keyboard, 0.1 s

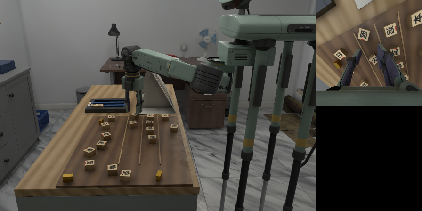R -111 432 1112, -1 100 1, 92 1 -38, 42. Base. Camera 508, 0 35 94, 100 0 0

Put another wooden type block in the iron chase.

> d14 s7 q4
